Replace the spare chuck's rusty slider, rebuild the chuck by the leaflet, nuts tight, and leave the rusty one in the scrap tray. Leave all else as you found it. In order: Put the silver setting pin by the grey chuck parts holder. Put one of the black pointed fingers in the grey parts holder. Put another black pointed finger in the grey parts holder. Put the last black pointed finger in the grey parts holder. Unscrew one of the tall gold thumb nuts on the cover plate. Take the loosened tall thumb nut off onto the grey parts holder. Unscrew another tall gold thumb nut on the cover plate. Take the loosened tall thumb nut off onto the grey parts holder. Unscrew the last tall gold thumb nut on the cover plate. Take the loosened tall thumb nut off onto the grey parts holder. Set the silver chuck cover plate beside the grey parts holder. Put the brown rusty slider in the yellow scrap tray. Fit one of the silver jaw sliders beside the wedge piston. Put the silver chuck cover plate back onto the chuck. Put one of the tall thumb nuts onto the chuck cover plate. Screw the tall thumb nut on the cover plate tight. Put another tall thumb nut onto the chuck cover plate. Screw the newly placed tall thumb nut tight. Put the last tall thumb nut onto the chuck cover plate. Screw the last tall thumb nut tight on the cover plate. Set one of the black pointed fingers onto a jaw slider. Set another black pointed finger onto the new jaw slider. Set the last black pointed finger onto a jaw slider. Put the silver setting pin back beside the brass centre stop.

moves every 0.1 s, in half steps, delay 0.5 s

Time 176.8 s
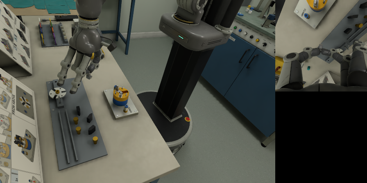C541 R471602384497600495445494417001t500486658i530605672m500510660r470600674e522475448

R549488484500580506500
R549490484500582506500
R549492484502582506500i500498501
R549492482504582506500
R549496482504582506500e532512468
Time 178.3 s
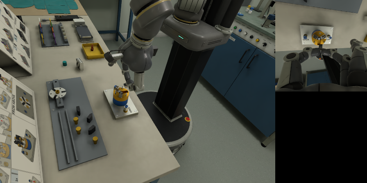C541 R507599373491598519458479589001t500486658i530600674m500510660r470594676e558472426

hold
hold
R500502500500502504500
R500502500502502506500
R502502500502500504500
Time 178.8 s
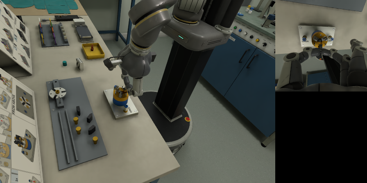C541 R507604373492598519459479589001t500486658i530600674m500510660r470594676e557475423

R502502498500500504500
R500504500
R500506500
R502506498
R502502496496500498500
R502502498492500497500
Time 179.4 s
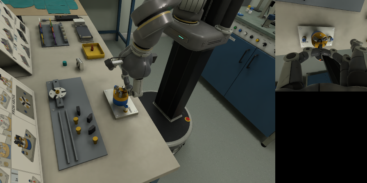C541 R507604373489597520460477589001t500486658i530600674m500510660r470594676e558475422

R498502502488500495500
R498502504483500491500
R497502508481500491500
R499506508483498491500
R500510506487500493500
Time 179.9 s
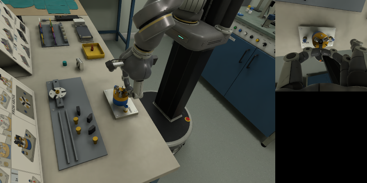C541 R507605372488597519460478589001t500486658i530600675m500510660r470594676e559475422

R500508504492500497500
R500506502
hold
hold
hold
